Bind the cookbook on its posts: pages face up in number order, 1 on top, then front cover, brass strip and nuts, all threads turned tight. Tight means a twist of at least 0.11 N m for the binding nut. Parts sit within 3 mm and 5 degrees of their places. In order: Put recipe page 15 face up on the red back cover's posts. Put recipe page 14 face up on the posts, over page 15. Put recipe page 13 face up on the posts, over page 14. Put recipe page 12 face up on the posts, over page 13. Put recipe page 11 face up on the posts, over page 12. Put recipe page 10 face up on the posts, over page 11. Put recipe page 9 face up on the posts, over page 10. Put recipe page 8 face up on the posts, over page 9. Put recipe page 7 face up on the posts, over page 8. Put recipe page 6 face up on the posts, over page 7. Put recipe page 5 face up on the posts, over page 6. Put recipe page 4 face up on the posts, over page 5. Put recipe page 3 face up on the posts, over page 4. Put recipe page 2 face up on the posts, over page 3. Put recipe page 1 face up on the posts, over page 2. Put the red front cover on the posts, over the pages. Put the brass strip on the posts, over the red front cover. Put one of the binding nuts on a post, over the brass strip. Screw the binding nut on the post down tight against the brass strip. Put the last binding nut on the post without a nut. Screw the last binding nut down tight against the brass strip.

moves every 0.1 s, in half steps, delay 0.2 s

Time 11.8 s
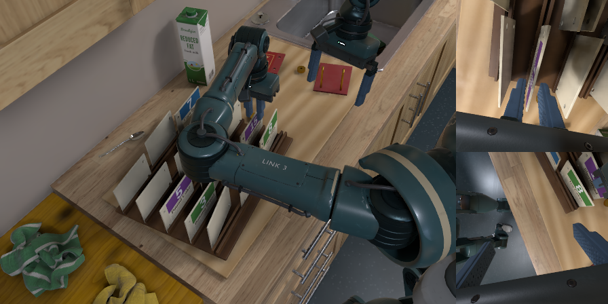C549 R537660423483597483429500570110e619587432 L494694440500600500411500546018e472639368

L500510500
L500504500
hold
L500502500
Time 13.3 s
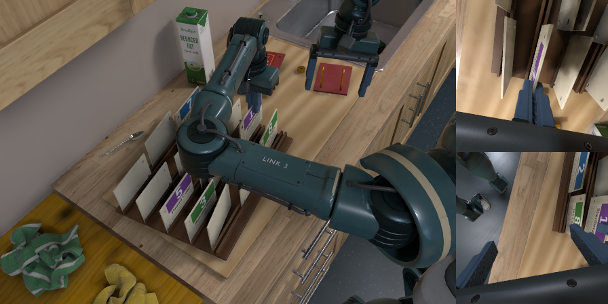C549 R537660423483597483401483503102e620592438 L494686440500600500411500546002e473636368

R500500500519396518500 L504452504501490487500
R500500500519396518500 L506462505501486484500
R500500500518396519500 L506474508502484483500
R501500501516396518500e499528516 L507484510501486482500
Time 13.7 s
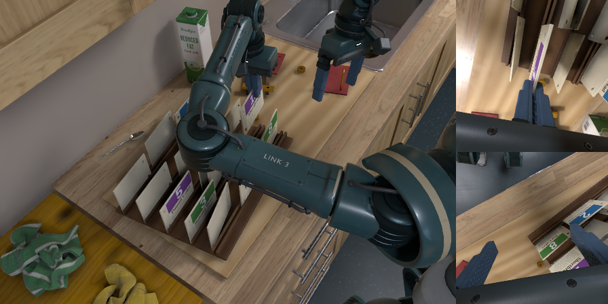C549 R537660423483597483433476429102e620600445 L495674441507600501409506541002e473632369

R501500501518394519500 L507492510501486482500
R500500500518394519500 L509496511501484482500
R499500499519396518500 L509496514499484480500
R499502501519396518500 L510496515499486480500
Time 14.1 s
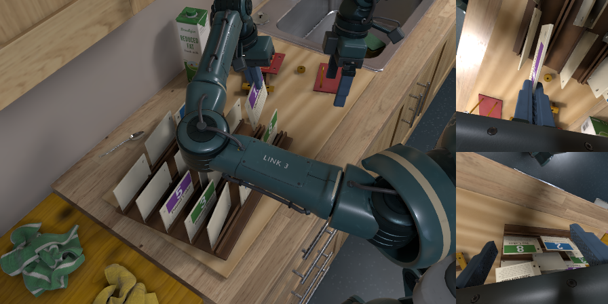C549 R537660423483597483508484402102e620606449 L497671443520598503407518530002e473633369

R500502500516396518500e496524510 L510496518499486480500
R500500500516396518500 L510498518498486482500
R500498500518398519500 L510496515498486482500
R500500500517406516500 L510494515498486482500e503502508
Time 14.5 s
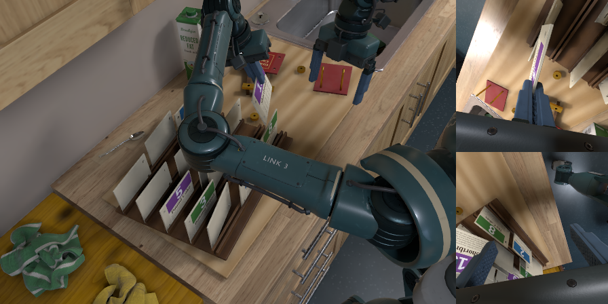C549 R537660423483597483583504444102e618614452 L499670447536593506408534518002e474635371

R499502501515418514500 L509496517497486480500e503502506
R495502506509450514500 L509496517497486480500
R488504510503482517500 L510496515497486480500
R478506520504494523500 L509496514497488480500
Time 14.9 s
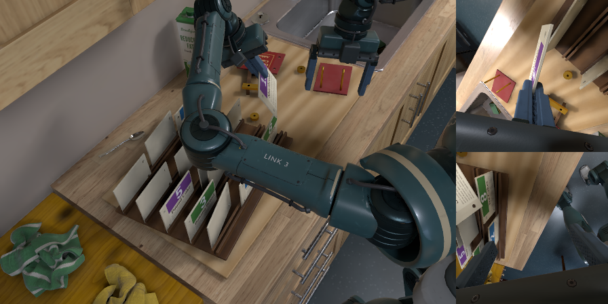C549 R536660423483597483598517497102e617617453 L501669450547588508412546509002e474636372

R467508532504496531500 L507494513495488482500
R459512544504496534500 L507494510494488480500
R452516551504496534500 L507496510494488480500
R445522553505496532500 L506498508494488480500
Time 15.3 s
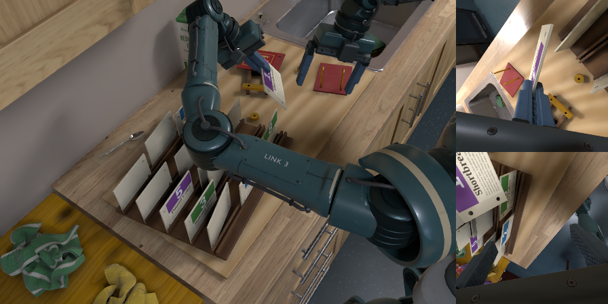C549 R531661429465592484593536503102e621621456 L503668453558581511419559498002e475638374

R441524551507496534500 L504496504495490482500
R446522543507496534500 L503496503495494487500
R454520534505496532500 L501498501497496492500
R468512525505498527500
